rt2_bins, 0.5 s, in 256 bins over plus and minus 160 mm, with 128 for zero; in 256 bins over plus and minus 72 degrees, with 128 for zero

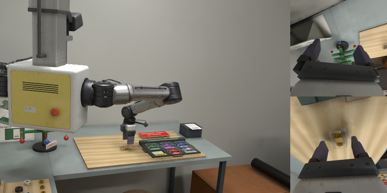R 441 -287 830, 0 -1 -100, -86 -51 0, 67. L 585 272 1085, 0 0 -100, 0 -100 0, 94. Base. Camera -1318 -595 1493, 97 12 -22, 14 -99 7

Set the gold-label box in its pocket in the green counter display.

0 125 134 126 128 128 128 74 128 128 128 128 128 128 0 128 128 128
